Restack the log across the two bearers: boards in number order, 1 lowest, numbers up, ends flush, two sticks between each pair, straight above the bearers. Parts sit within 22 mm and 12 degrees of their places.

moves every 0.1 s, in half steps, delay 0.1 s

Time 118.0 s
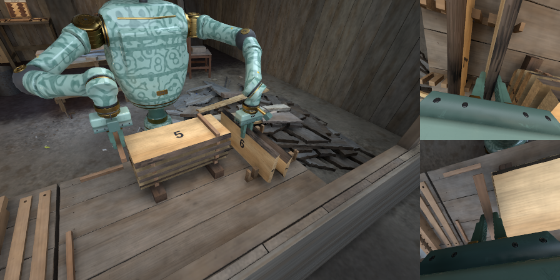C538 R432611388499600500587501549015e365565408 L545625431500600501412501452020e542541498

R569514539 L488366510492498511500
R542520527 L478366525487488518500
R520520513 L466370539482478524500e537430585
R503516507 L449374545482470527500
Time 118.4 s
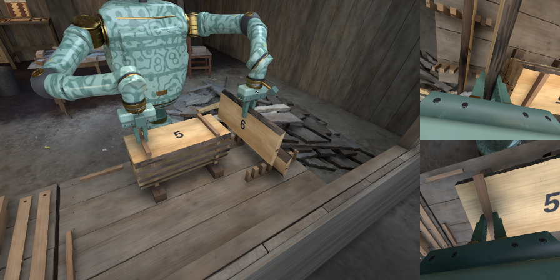C538 R444614395499600500587501549015e374567408 L541600435491599494416489447020e548527511

R498508502500500498523 L433380540480468527500
L424412521478466527500
R498498500 L419448500476464527500
R500492502 L420476483474464524500e508498530
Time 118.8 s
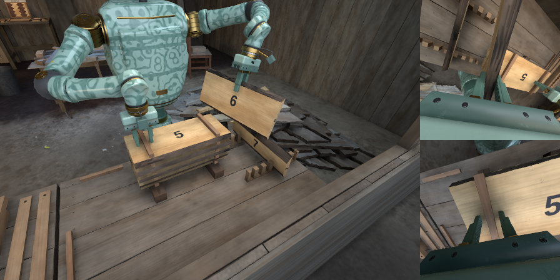C538 R445616396500600500587500549038e374568409 L528580440477594475435466432020e553520526

R500482502 L423484476472466522500e503496519
R498470502 L427486476472466522500e500496510
R498462500498502500500 L431486477473468520500e497488504
R492472501498508500500 L436486480473472516500e495486495
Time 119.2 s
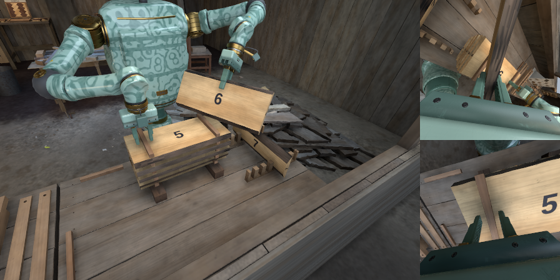C538 R445611396500600500587500549038e374565407 L512579435474583450461444427020e553519528

R479486503500516500500 L442488483476474512500
R448498506502536500500 L446490485478476511500
R422500508500554500500 L448490486478480511500
R397502510500566500500 L450490486476480508500
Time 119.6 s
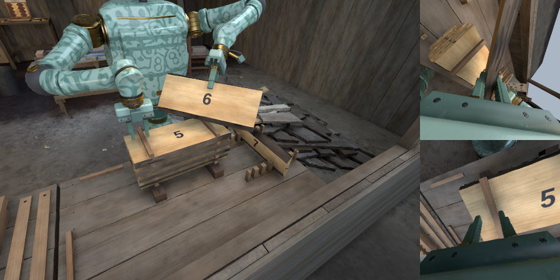C538 R438609396500600500595500532038e364562408 L502578430481571432479430432020e552519524

R387508513500570500500 L454488487475478506500
R385534512502572500500 L454488485471474506500
R393564514502570500500 L454490483469474505500
R404590515502566500500 L454492483467472503500
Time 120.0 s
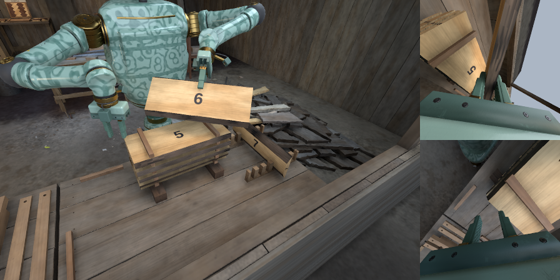C538 R415614398500600500599500483038e342560415 L493577427494557418494418444020e550529514

R417606515500564500500 L454500483467470501500
R425616517500564500500 L454526483465468501500
R428614517500564500500 L454556483464468496500
R441600515500564500500 L452584484462466494500
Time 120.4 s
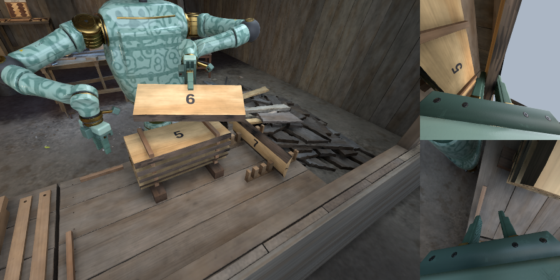C538 R400633401500600501583500445038e332562421 L485578423512539409504408462020e543541500

R458580510498562500500 L452596486465468492500e398660452
R477554506498546500500 L453588491467468489500e391642473
R489530504500528500500 L459566494470470487500e395616488
R498512502 L468540497476478488500e417578497
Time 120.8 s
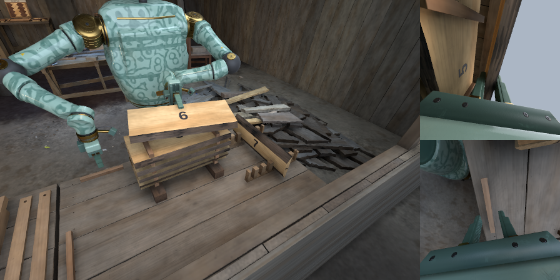C538 R391651403500600500553500415038e329565425 L476597420538514408506401487020e523574489

R500506502 L480522499483488489500e449542500
L492508501491494493500e476514498
Le492504499
hold
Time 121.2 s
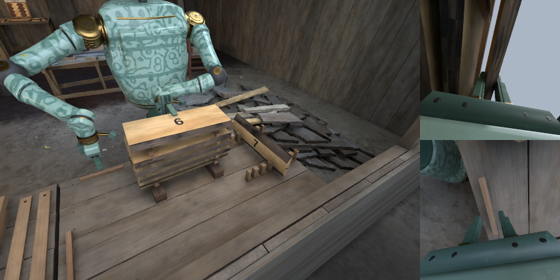C538 R390653403500600501549501413038e329566425 L471603420549501413500400499020e510585489

L500496500
hold
hold
R498504502 L496498499496498499500
R498512500498502500500 L494502499496494499500
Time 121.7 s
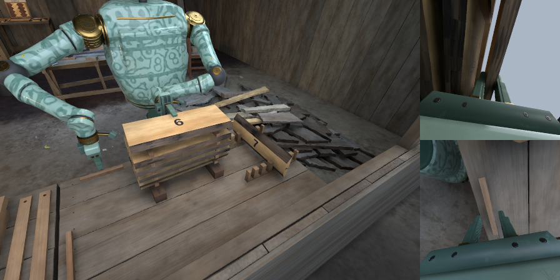C538 R390653403500600501549501413038e329566425 L471604419549501413500400499020e510585489

R496530499 L492508499498492498500
R496544499 L494514499498494498500
R498552502 L496518499
R500550502 L500516502
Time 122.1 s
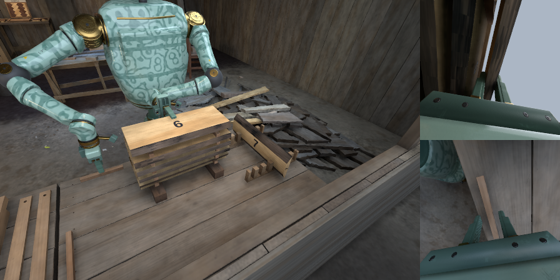C538 R390660403500600500549500413038e331570426 L470607419553502415501400499020e506588489

R500536500 L500510502
R500520500 L500506502
R500506500
hold
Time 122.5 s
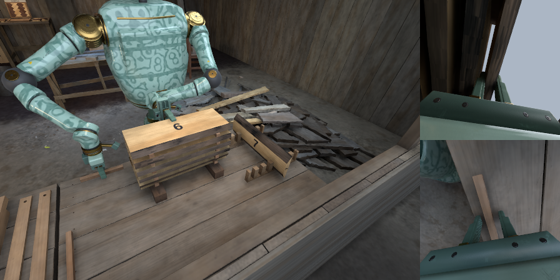C538 R390667403500600500549500413038e333573426 L470609419553499415499400500020e505589489

hold
R500502500498500500462
hold
hold
R500502500500500500500
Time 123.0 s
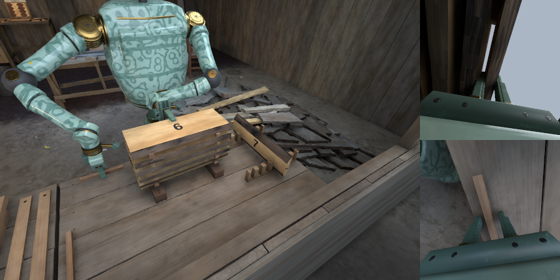C538 R390666403500600500549500413038e333573426 L470609419553499415499400500020e505589489

hold
hold
R502502498
hold
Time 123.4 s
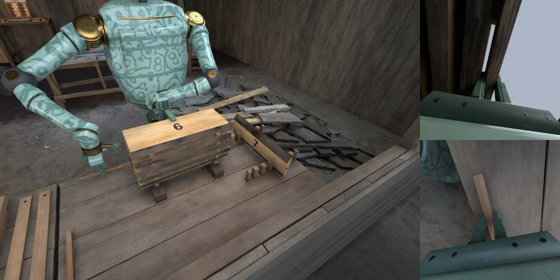C538 R390666403500600500549500413015e333573426 L470609419553499415499400500020e505589489

hold
hold
R502488500 L500500500502500502510
R502468500 L500498500502500502505
R500430500500496500500 L500504502502504502500
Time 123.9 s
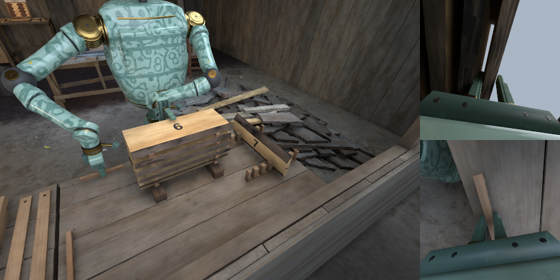C538 R390665403500600500549500413015e332573426 L470608419553499415499400500029e505589489

R500398500500488500500 L497504506500508502500
R500380500500472500500 L494500513500518502500
R504374501502456502500 L491502521500526500500
R518374499502444502500 L488502524500532500500e544460493
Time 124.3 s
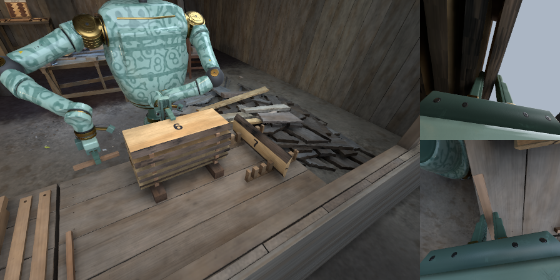C538 R390641403500600499564499423015e326560426 L468608421543499409500400500024e510586489

R538374492502440500500 L488502524500534500500
R559382487502442500500 L488502526502534500500
R576390481500446500500 L488500524500534500500
R588396479500448500500 L488500524500534500500
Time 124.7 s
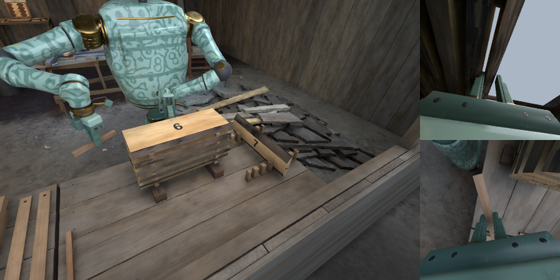C538 R401617400500600499589499454015e331557421 L465609426519500402500400500025e519577488

R592404480500446500500 L488500526500536500500
R598430483500444502500 L488498526500534500500
R601456485500440500500 L488492524502532498500e530454501
R603480490500438500500 L495468521507526495500e541448510
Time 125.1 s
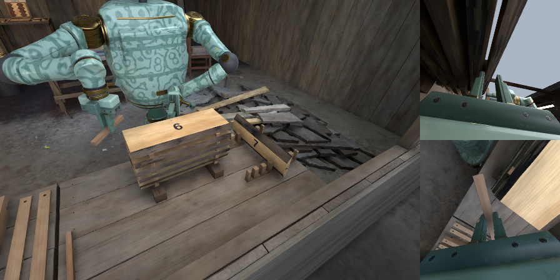C538 R418603397500600500599500487015e345557412 L463609431498500400500400500025e523569487

R598494495498438500500 L508444515514518490500e553436520
R589504500498440500500 L529438509529506480500e560416528
R579508502498444498500 L550446506541500470503e555388527
R559514501500456498500 L562468508548496463500e536368518
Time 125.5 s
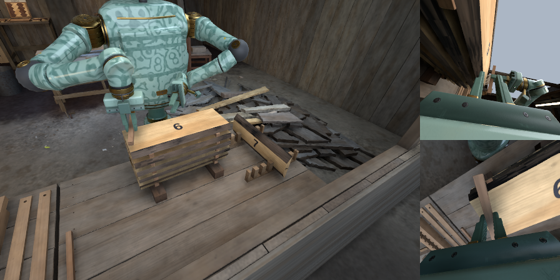C538 R440602395500600500593500536015e370561407 L468597433490520403487403481028e536550492

R534520501500470500500 L569492509551494461500e514370514
R514522500500484500500 L572506507553494462500e509390522
R502520500 L571510509553494462500e497402520
R500514502e496504501 L567510510550496465500e489408517
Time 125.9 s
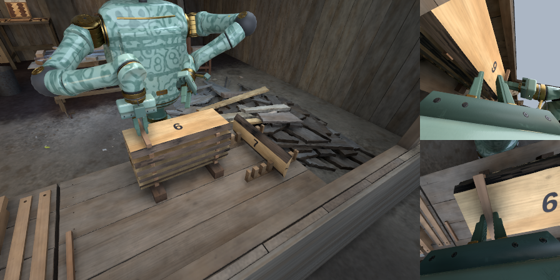C538 R445606396500600500587500549015e375565407 L482597435503555417464423448028e538526496

R500506500498502500523 L563508510547500469500e491424519
L560506507547506473500e493440521
R500500502500500500500 L555506509544508479500e497460520
R500492500 L555504509544510480500e507476521
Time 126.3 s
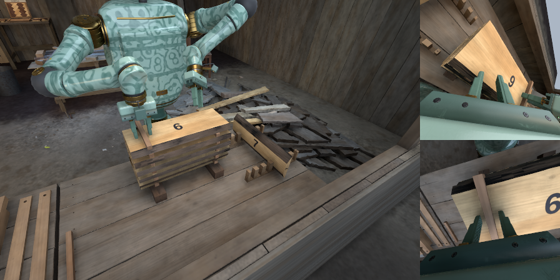C538 R445607396500600500587500549038e374565407 L495599437514578439449452428028e537513500

R498484500 L555504509541512482500e507486517
R496474497501506496500 L560502507539516484500e511496518
R493470495503516494500 L566502508537516484500e514504516
R485476481506536489500 L571504509532516489500
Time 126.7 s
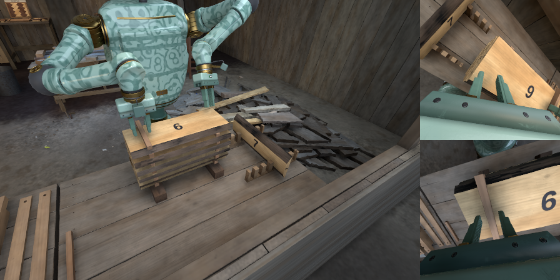C538 R444602395502600500590498544038e373562407 L508600439519590461438480424028e540512504

R476488470511554483500 L576506506527518494500e526520526
R466496458513564480500 L585512503522518499500e537540534
R461498451514570478500 L593524502520518503500e541554537
R460506447512572476500 L603544504519518505500e534558530
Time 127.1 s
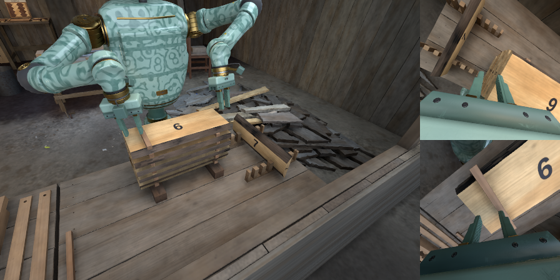C538 R438601387517598505599483501038e362562408 L525603440516596476429494430028e547520511

R458516443512572476500 L607558503517520507500e526560518
R456534443512572478500 L609572503519520509500e517566509
R456544443512572478500 L609576501519522509500e507568493
R458554443514572476500 L605576502521522509500
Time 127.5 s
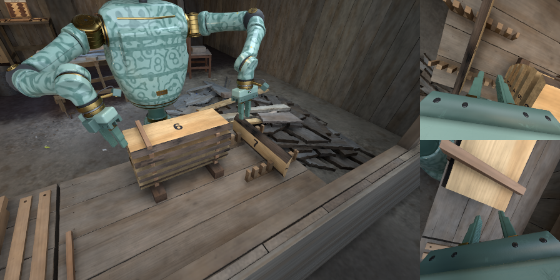C538 R429607375534594500582470450038e349566413 L548617441507599488420498440028e550533513

R457556441512572476500 L597566503519522509500
R455560440512572478500 L566550504515518506500
R455558440512572478500 L536528502510512504500
R455558440512572476500 L512512498
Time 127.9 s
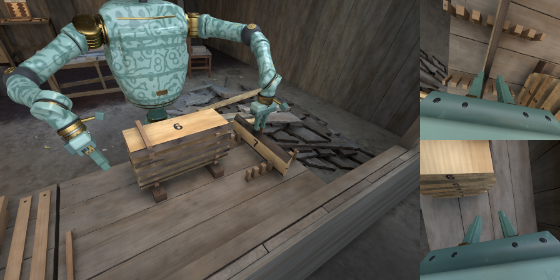C538 R421619362546588487540466415038e342570418 L562628442500600500413499450028e548545507

R453558440512572476500 L502506498
R453558440512572478500
R453558440512572478500
R453560440512574476500
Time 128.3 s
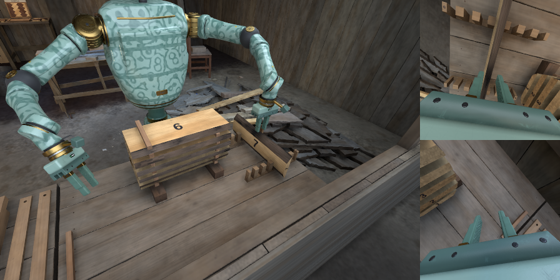C538 R411631349549582470486473405038e339574422 L563629441500600500413500451028e547546506

R450560442514574476500
R450560442514574478500
R452558442512572478500
R457552449512568478500
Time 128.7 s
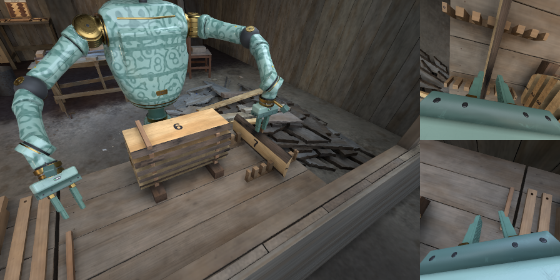C538 R400644336542578453436488424038e343580423 L563628441500600500413500451028e547546506

R462544460511562479500
R476532474508546487500
R488522486503526492500
R499510496500510498500
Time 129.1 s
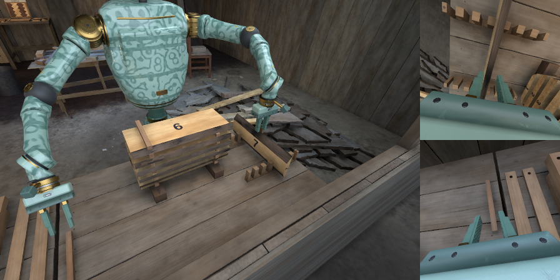C538 R394651330533577445414500449038e349584423 L563628441500600500413500451028e547546506

R500504500500504500500
R502502500
hold
hold
